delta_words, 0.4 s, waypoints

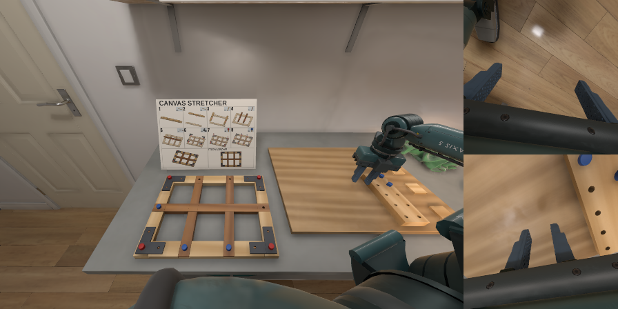R 452 423 381, 0 100 0, 97 0 -26, 30. L -344 939 -220, 0 100 1, -94 1 -35, 110. Base. Head -20 39. Camera 1342, 0 63 77, 100 0 0

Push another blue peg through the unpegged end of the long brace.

R right 133 down 3 away 13 tipaway 0 L right 0 B500500500 E501500
